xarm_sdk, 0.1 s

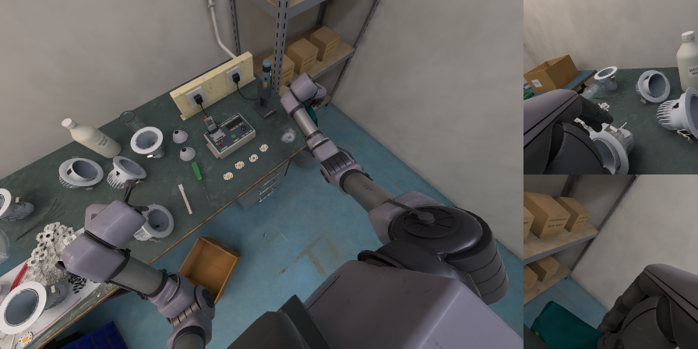R 544 -598 878, 1 -11 -99, 14 -98 11, 0, tips 14 39 124, 21 49 125, 5 49 125, -11 47 121, -28 49 109. L 537 235 996, 28 -3 -96, -57 -81 -14, 96, tips 15 12 123, 26 -105 124, 5 -106 125, -16 -106 122, -40 -102 103. Base. Camera 204 -35 1526, 28 -23 -93, -62 -78 0
right.set_servo_cartesian([544.3, -597.9, 877.5, 173.4, 0.2, 8.0])
right.set_gripper_position(0)
right.move_thumb(13.7, 38.5, 123.8)
right.move_index(20.6, 49.4, 125.3)
right.move_middle(5.0, 49.1, 124.9)
right.move_ring(-10.8, 47.1, 121.4)
right.move_little(-28.5, 48.9, 108.8)
left.set_servo_cartesian([537.4, 234.6, 995.8, -171.7, -14.3, -37.2])
left.set_gripper_position(850)
left.move_thumb(15.0, 12.0, 123.1)
left.move_index(25.9, -105.4, 124.4)
left.move_middle(5.0, -106.2, 125.3)
left.move_ring(-16.1, -106.3, 121.7)
left.move_little(-39.7, -102.0, 103.2)
base.move(0.0, 0.0, 0.0)

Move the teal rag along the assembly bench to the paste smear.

right.set_servo_cartesian([544.8, -557.9, 855.5, 176.2, 0.1, 8.1])
right.move_thumb(20.4, 73.7, 104.3)
right.move_index(18.4, 28.2, 114.7)
right.move_middle(5.0, 39.1, 119.3)
right.move_ring(-10.9, 47.0, 121.4)
right.move_little(-28.9, 48.7, 108.8)
left.set_servo_cartesian([537.4, 234.5, 995.9, -171.7, -14.3, -37.2])
